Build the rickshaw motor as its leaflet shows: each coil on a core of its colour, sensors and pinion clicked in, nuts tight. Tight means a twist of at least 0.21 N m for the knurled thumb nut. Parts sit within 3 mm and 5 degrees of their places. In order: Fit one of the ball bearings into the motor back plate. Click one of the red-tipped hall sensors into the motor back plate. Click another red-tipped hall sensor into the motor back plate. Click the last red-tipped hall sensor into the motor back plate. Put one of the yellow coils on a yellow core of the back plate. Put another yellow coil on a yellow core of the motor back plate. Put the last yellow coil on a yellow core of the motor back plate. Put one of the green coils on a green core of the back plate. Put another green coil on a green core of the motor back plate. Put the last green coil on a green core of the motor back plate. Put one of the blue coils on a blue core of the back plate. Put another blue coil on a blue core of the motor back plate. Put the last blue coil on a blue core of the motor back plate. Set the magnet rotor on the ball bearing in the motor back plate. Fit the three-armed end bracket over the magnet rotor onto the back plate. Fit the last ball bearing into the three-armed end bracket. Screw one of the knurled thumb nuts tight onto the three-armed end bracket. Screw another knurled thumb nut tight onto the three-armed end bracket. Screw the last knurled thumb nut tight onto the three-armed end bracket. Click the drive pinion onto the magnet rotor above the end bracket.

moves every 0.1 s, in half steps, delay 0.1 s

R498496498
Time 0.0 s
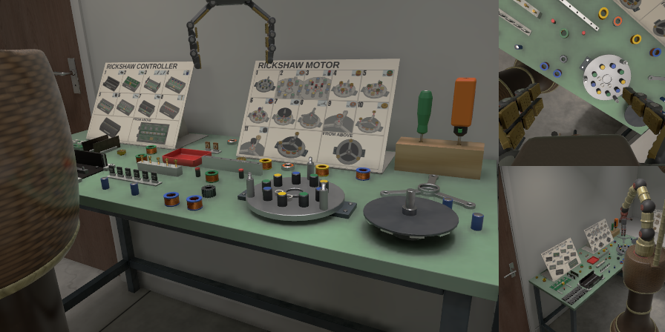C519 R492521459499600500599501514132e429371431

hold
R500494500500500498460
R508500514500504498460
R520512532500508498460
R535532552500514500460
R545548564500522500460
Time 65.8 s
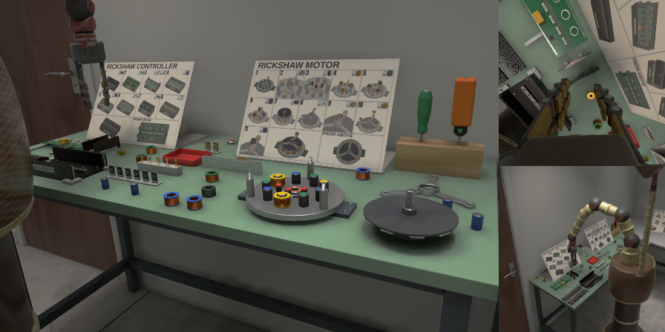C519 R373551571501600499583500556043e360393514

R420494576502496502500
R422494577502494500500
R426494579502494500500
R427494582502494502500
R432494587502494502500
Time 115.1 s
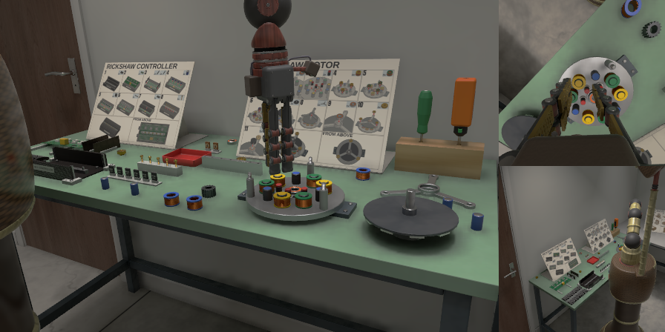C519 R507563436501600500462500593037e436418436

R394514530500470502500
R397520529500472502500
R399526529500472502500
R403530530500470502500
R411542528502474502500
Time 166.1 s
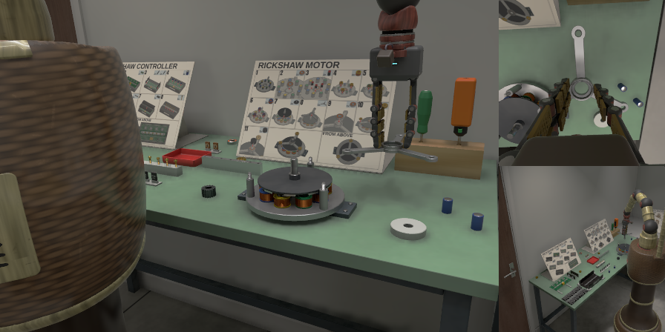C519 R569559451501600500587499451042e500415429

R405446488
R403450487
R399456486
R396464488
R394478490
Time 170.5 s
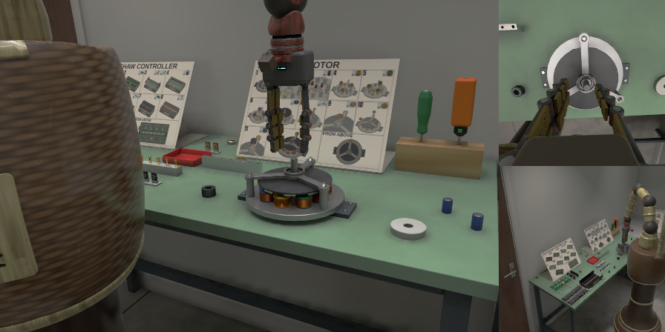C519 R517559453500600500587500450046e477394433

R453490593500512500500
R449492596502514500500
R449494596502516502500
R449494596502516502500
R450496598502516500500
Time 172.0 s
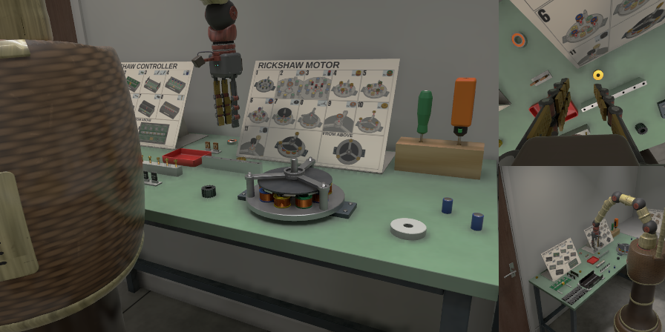C519 R482563532500600499558499418043e452407476

R486530603502516500500
R494534603504518501500
R499534602504516501500
R502534596502514500500
R503532588502510500500
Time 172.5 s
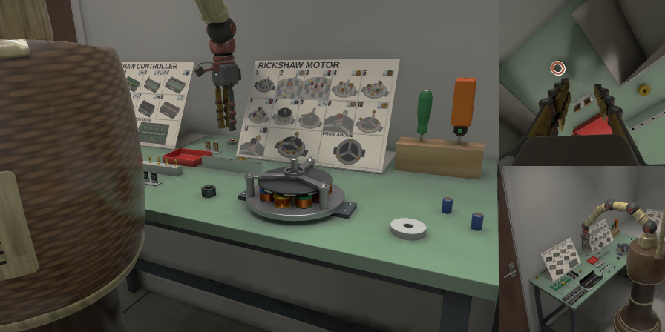C519 R480573560500600499544499410043e450426491

R504526564504506499500
R501516539504502499500
R499504514
hold
R501496496
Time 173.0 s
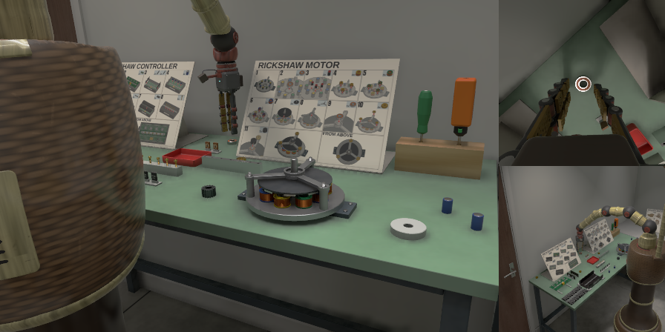C519 R480579573500600500541500409043e449441497

hold
hold
hold
R499512496
R500526492
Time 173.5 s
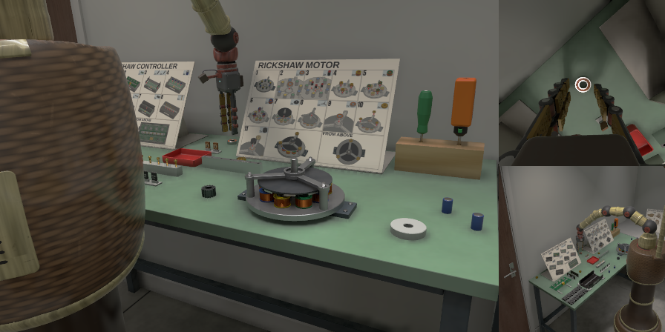C519 R481580573500600500541500409043e449442497

R500534492
R498528498
R496518497
hold
hold
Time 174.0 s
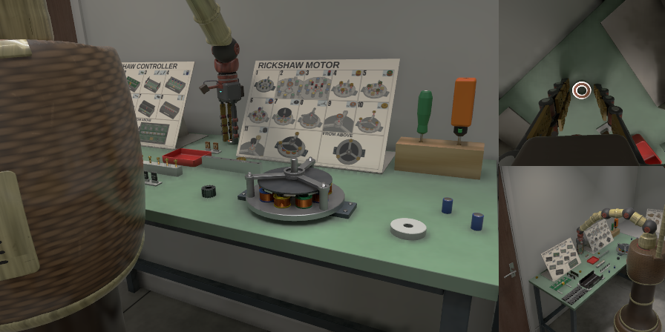C519 R481587573500600500541500409043e450448498

R499494496500500500481
hold
hold
hold
hold
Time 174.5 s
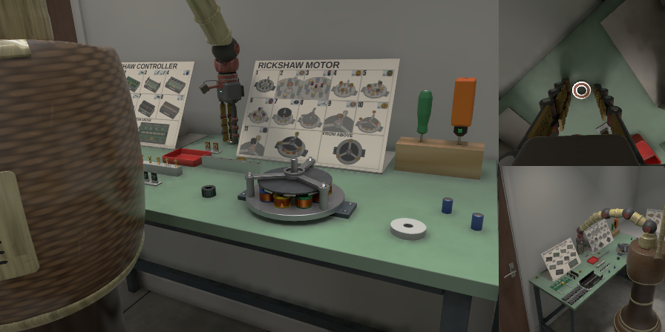C519 R481587572500600500541500409039e450448498

hold
hold
hold
hold
hold
R498482498
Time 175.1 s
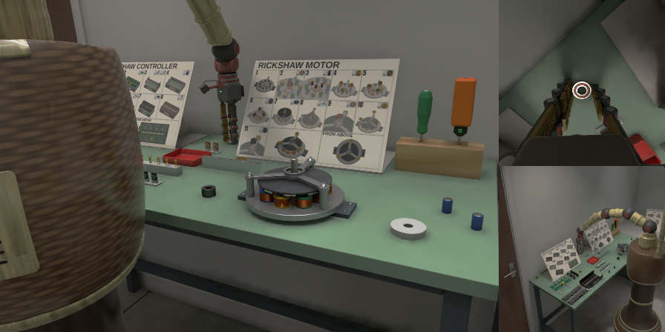C519 R481587572500600500541500409033e450448498

R497466493
R497444473
R498434447
R498432426
R497442410
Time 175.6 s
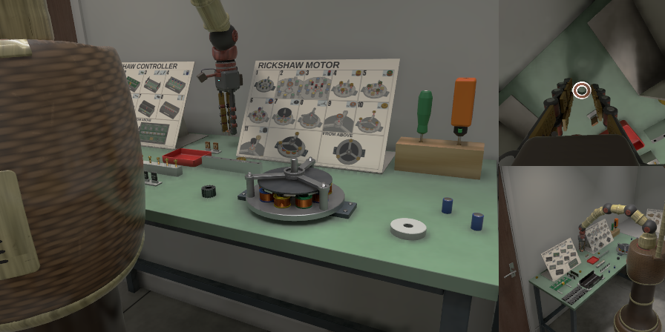C519 R480574563500600501541501409033e450430493

R499450402
R503456401
R513464401
R524472399
R532480398498502500500
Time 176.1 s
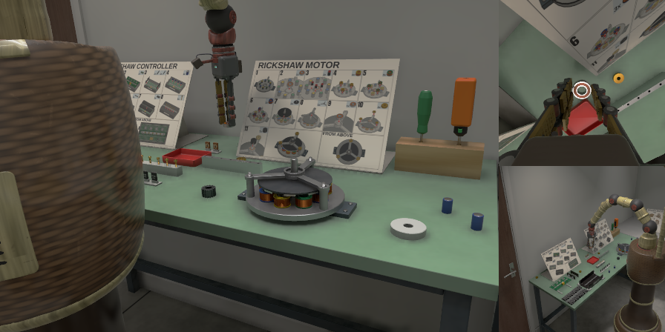C519 R483564537500600501541501409033e452410479

R538486399
R539488402
R541490402
R540490400
R539490402
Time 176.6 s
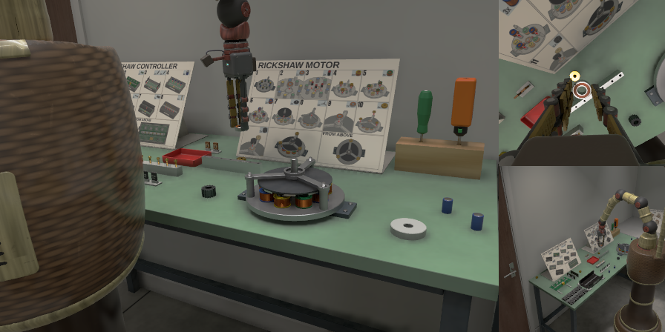C519 R492561513500600501540501408033e458403469

R539490402498502500500
R541490402
R541490402
R541490402
R540490400
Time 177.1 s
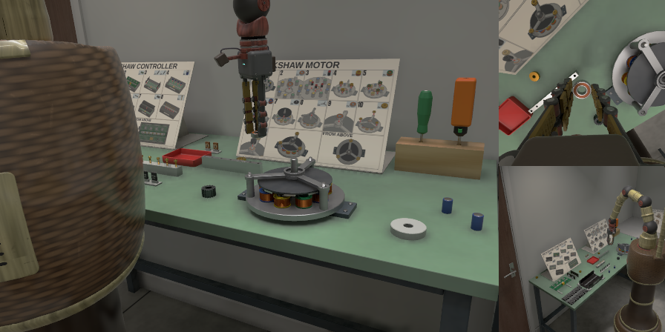C519 R503560487500600501539501408033e466397454

R540490400
R541492402
R541492402
R539492404498502500500
R536492411
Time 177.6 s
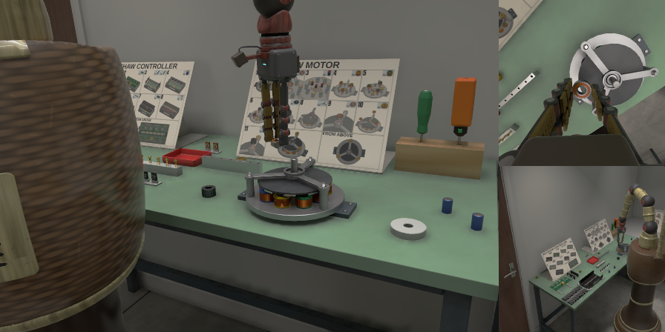C519 R514558460500600501539501408033e474394438

R529494432
R519498453
R508506477
R502512492
R500508498
